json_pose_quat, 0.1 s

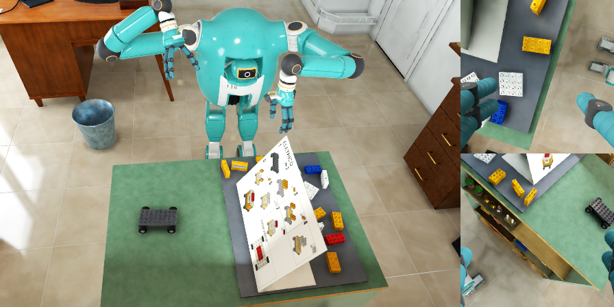R 306 -261 1193, 57 29 -77, 68 -69 25, 126, tips 0 -75 146, 12 74 147, -12 74 147. L 461 88 1069, 15 -5 -99, -96 -25 -14, 78, tips 0 48 146, 12 -47 147, -12 -47 147. Base. Camera 1380 -270 1964, -65 13 -75, 11 99 8
{"right": {"position": [0.306, -0.261, 1.193], "rotation": [0.013, -0.853, -0.395, -0.340], "gripper": 0.126, "thumb": [0.000, -0.075, 0.146], "index": [0.012, 0.074, 0.147], "middle": [-0.012, 0.074, 0.147]}, "left": {"position": [0.461, 0.088, 1.069], "rotation": [0.028, -0.786, 0.613, -0.076], "gripper": 0.078, "thumb": [0.000, 0.048, 0.146], "index": [0.012, -0.047, 0.147], "middle": [-0.012, -0.047, 0.147]}, "base": [0.000, 0.000, 0.000]}

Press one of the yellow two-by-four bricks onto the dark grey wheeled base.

{"right": {"position": [0.306, -0.260, 1.193]}, "left": {"position": [0.474, 0.078, 1.019], "rotation": [0.010, -0.774, 0.632, -0.030]}}
